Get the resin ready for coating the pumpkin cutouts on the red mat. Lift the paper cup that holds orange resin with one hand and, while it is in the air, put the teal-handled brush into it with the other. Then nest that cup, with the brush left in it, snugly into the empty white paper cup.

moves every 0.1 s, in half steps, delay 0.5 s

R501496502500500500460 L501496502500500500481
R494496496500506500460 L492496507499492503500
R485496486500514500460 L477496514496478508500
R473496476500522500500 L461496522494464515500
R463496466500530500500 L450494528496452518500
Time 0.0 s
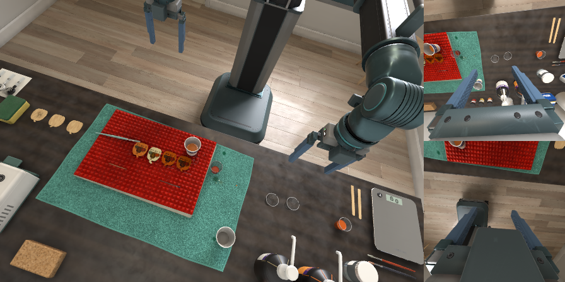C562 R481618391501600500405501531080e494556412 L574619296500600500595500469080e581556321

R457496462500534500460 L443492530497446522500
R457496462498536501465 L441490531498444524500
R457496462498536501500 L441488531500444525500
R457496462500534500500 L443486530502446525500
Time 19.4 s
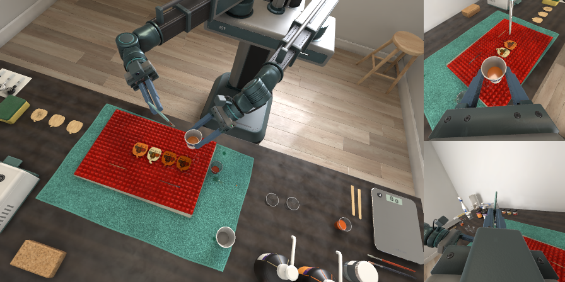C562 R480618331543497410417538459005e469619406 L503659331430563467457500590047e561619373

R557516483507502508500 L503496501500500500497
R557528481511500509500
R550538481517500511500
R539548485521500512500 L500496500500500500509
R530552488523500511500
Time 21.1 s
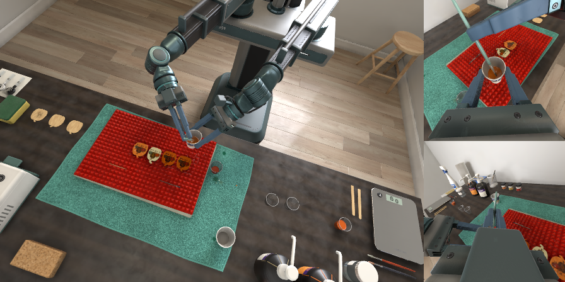C562 R500639323540532414411534471005e487619397 L503659331429563467457500590045e561619373

L500496500500500500496
L503496501500500500509
hold
hold
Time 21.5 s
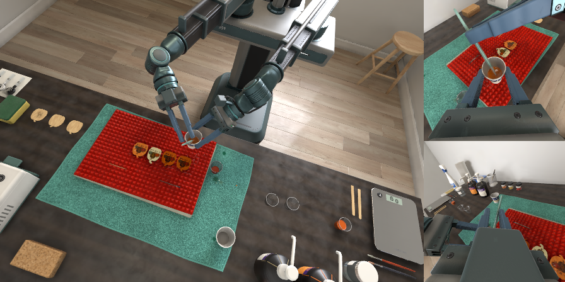C562 R500640323540532414411534471020e487619397 L503659331429563467457500590046e561619373

L501496502500500500497
L501496502500500500509
hold
L501496502500500500509
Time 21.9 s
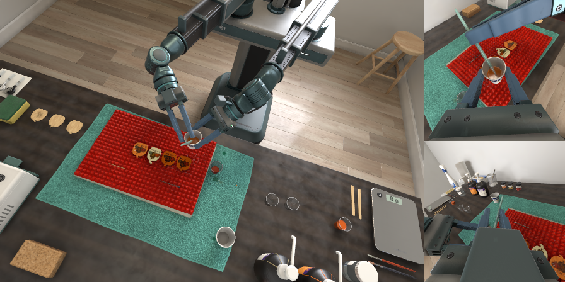C562 R500640323540532414411534471020e487619397 L503659331429562467457500590046e561619373

hold
hold
hold
hold
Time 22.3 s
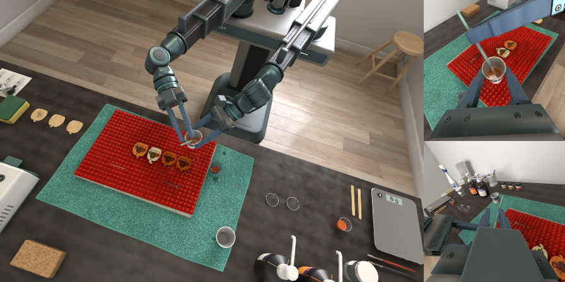C562 R500640323540532414411534471020e487619397 L503659331429562467457500590046e561619373

R503496501
hold
R503496503
hold
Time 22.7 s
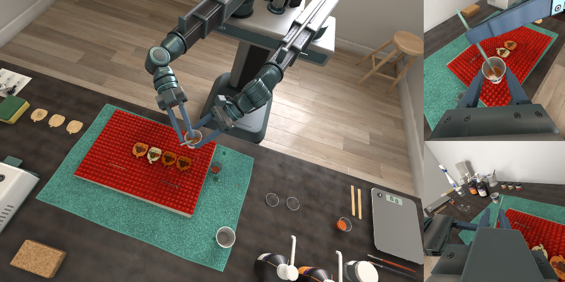C562 R500640323540532414411534471020e487619397 L503659331429562467457500590046e561619373

hold
hold
R494496521
R484496541
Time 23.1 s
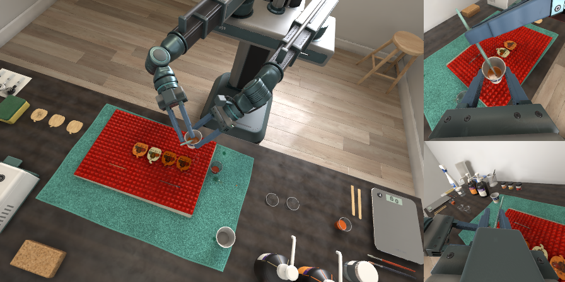C562 R500640323540532414411534471020e487619397 L503659331429562467457500590046e561619373

R463496559
R444496564 L502496499
R435496556 L505498490
R438496542 L509498478499496498500
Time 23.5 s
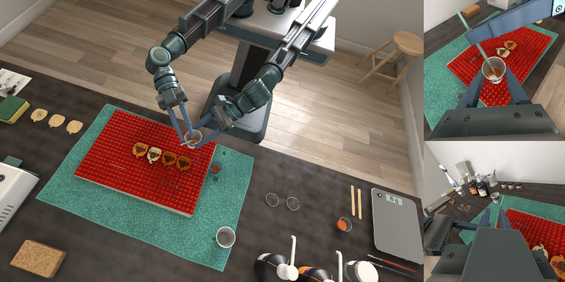C562 R500640323541532414411534471020e487619399 L503659331429562467457500590046e561619373

R451496525 L515498463499494498500
R465496516 L521498449500492500500
R482496508 L528498427502488499500
L535500410501486497500
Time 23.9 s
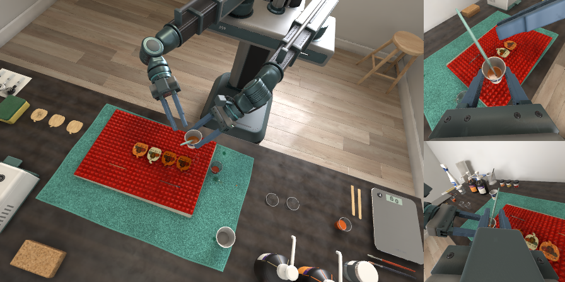C562 R493640334540532414411534471020e482619407 L503658331429562467457500590046e561619373

L537498403499484498500
R503496501 L537498403499484498500
L535496404500484500500
L536496401500484500500
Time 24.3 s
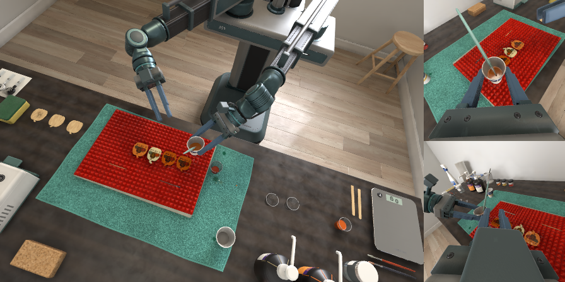C562 R482639340541532414411534471020e472619412 L506659324431563464454500589046e562619368

R501496502 L537494403498484501500
L537494405498484501500
L537494405498484501500
L535494406498484501500
